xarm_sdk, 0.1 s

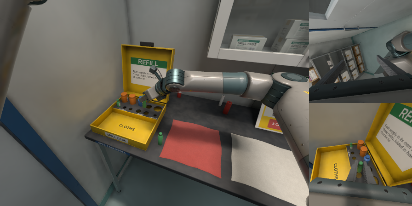R 700 36 134, 54 51 -67, 69 -73 0, 20. L 48 291 666, -63 24 -73, 63 -39 -67, 128. Base. Head -2 36. Camera 142 -4 512, 81 -3 -59, -4 -100 0
right.set_servo_cartesian([699.5, 36.1, 133.8, 179.7, -48.0, 43.6])
right.set_gripper_position(133)
left.set_servo_cartesian([48.4, 290.5, 666.1, -137.5, 5.4, 63.1])
left.set_gripper_position(850)
base.move(0.0, 0.0, 0.0)
head.move(-2.1, 36.0)

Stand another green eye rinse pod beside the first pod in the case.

right.set_servo_cartesian([719.8, 87.3, 132.2, 179.5, -48.1, 45.9])
right.set_gripper_position(111)
left.set_servo_cartesian([48.4, 290.6, 666.1, -137.6, 5.4, 63.1])
base.move(-0.1, 0.1, 0.0)
